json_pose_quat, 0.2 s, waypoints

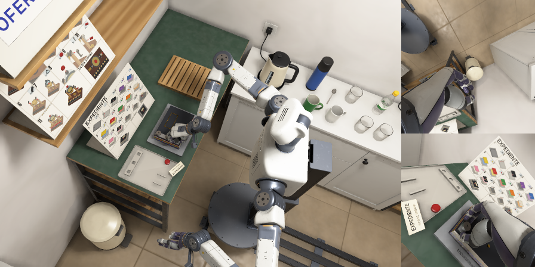R 501 -126 89, 2 -3 -100, 100 5 2, 32, tips 15 24 124, 24 70 126, 6 71 125, -10 40 66, -21 39 59. L 463 403 159, 95 -3 -31, 31 1 95, 10, tips 15 -34 124, 24 -59 125, 7 -60 125, -10 -40 66, -21 -39 59. Camera 398 645 1703, -1 -46 -89, -98 -17 10
{"right": {"position": [0.501, -0.126, 0.089], "rotation": [0.018, 0.690, 0.724, -0.001], "gripper": 0.032, "thumb": [0.015, 0.024, 0.124], "index": [0.024, 0.070, 0.126], "middle": [0.006, 0.071, 0.125], "ring": [-0.010, 0.040, 0.066], "little": [-0.021, 0.039, 0.059]}, "left": {"position": [0.463, 0.403, 0.159], "rotation": [0.426, 0.574, 0.570, 0.406], "gripper": 0.010, "thumb": [0.015, -0.034, 0.124], "index": [0.024, -0.059, 0.125], "middle": [0.007, -0.060, 0.125], "ring": [-0.010, -0.040, 0.066], "little": [-0.021, -0.039, 0.059]}}

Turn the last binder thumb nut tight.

{"right": {"position": [0.503, -0.127, 0.089], "rotation": [0.017, 0.691, 0.723, 0.000], "gripper": 0.021, "thumb": [0.015, 0.028, 0.124], "index": [0.024, 0.064, 0.126], "middle": [0.006, 0.066, 0.125], "ring": [-0.010, 0.040, 0.065], "little": [-0.021, 0.040, 0.059]}, "left": {"position": [0.463, 0.403, 0.160], "middle": [0.006, -0.060, 0.125], "ring": [-0.010, -0.040, 0.064]}}
